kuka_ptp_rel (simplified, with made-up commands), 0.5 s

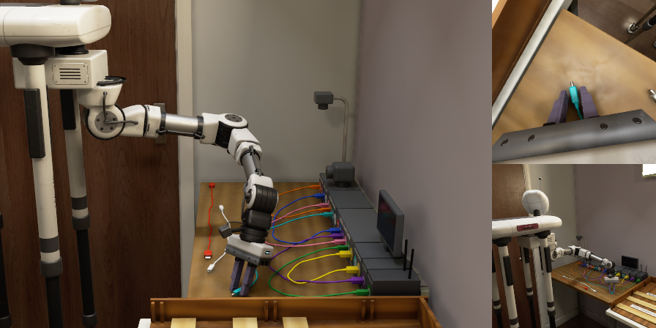R joints -19 82 104 99 -97 -65 58, 610 -316 15, -25 -25 -94, -71 71 0, 24. Torso joints 667. Base. Camera 590 -1668 728, 2 96 -28, 100 -2 1

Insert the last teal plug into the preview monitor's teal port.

PTP_REL {A1 0.04, A2 -0.20, A3 0.02, A4 -0.24, A5 -0.01, A6 0.02, A7 0.22}
GRIP(0.0)
